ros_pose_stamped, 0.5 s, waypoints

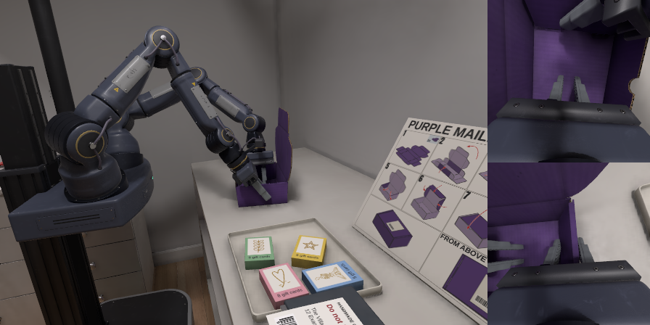R 543 -136 34, 56 -8 -83, -14 -99 -1, 33. L 551 -20 17, -4 -33 -94, -99 13 0, 20. Base. Camera 355 -976 387, 14 95 -28, 98 -17 -8
right_pose: {position: {x: 0.5430, y: -0.1358, z: 0.0338}, orientation: {x: 0.953, y: -0.070, z: 0.294, w: 0.018}}
right_gripper: {position: 0.0329}
left_pose: {position: {x: 0.5506, y: -0.0199, z: 0.0172}, orientation: {x: 0.651, y: -0.740, z: 0.111, w: 0.125}}
left_gripper: {position: 0.0204}
base: {forward: 0.0000, left: 0.0000, turn_left: 0.000}

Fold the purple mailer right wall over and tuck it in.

right_pose: {position: {x: 0.5437, y: -0.1397, z: 0.0324}, orientation: {x: 0.953, y: -0.069, z: 0.295, w: 0.021}}
right_gripper: {position: 0.0176}
left_pose: {position: {x: 0.5504, y: -0.0195, z: 0.0055}, orientation: {x: 0.652, y: -0.740, z: 0.110, w: 0.122}}
base: {forward: -0.0002, left: 0.0001, turn_left: 0.000}
